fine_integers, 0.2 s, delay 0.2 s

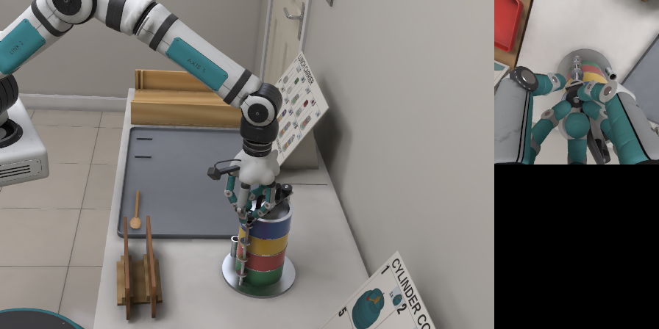R 511 -423 232, 0 0 -100, 78 62 0, 32, tips 0 -34 147, 15 -5 146, 9 14 146, 13 -17 93, -16 -3 146. Base. Camera -69 -1286 997, 46 71 -53, 87 -49 9
51101,-42302,23202,13609,28299,-33,3153,0,-3434,14664,1518,-530,14600,854,1353,14631,1267,-1670,9279,-1582,-295,14630,0,0,0

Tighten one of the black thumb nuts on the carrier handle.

51089,-42327,23501,15487,27358,36,3154,0,-3451,14668,1544,-543,14737,1140,1047,14560,1263,-1657,9281,-1566,-530,14715,7,-1,-1
